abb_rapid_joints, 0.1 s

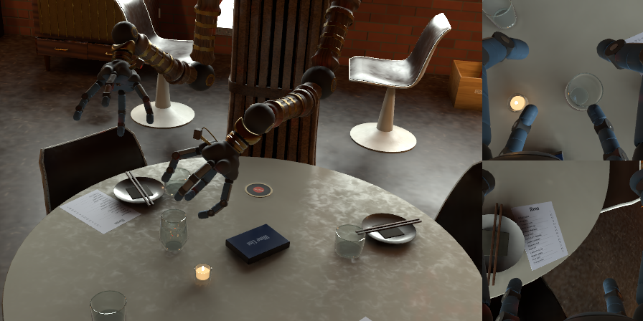R joints 34 0 -1 129 28 -89 63, 618 -432 1003, 74 8 -67, 7 -100 -3, 195, tips 0 -110 179, 109 0 179, 0 109 179, -109 0 179. L joints -13 39 -9 63 35 -63 95, 885 -155 926, 40 -61 -68, -33 -79 52, 116, tips 0 68 179, 67 0 179, 0 -67 179, -67 0 179. Torso joints 433. Camera 2364 154 1852, -87 -10 -48, -14 99 5
T_ROB_R: MoveAbsJ [33.7,0.0,-0.7,129.4,27.9,-88.5,63.3], vmax, fine, tool0;
T_ROB_R: g_MoveTo 195.4;
T_ROB_R: Set_thumb [0.0,-109.6,178.9];
T_ROB_R: Set_index [109.4,0.0,179.0];
T_ROB_R: Set_middle [0.0,109.4,179.0];
T_ROB_R: Set_ring [-109.4,0.0,179.0];
T_ROB_L: MoveAbsJ [-12.8,38.5,-9.4,62.5,34.7,-62.5,95.0], vmax, fine, tool0;
T_ROB_L: g_MoveTo 115.7;
T_ROB_L: Set_thumb [0.0,68.1,178.9];
T_ROB_L: Set_index [67.2,0.0,178.6];
T_ROB_L: Set_middle [0.0,-67.2,178.6];
T_ROB_L: Set_ring [-66.9,0.0,178.6];
Set_torso [433.0];

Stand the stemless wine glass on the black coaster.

T_ROB_R: MoveAbsJ [32.6,0.7,0.4,130.2,27.9,-89.7,63.9], vmax, fine, tool0;
T_ROB_L: MoveAbsJ [-12.7,38.6,-9.5,63.5,34.4,-63.4,95.7], vmax, fine, tool0;
T_ROB_L: g_MoveTo 116.0;
T_ROB_L: Set_thumb [0.0,68.2,178.1];
T_ROB_L: Set_index [67.6,0.0,178.6];
T_ROB_L: Set_middle [0.0,-67.6,178.6];
T_ROB_L: Set_ring [-67.3,0.0,178.6];
Set_torso [407.4];
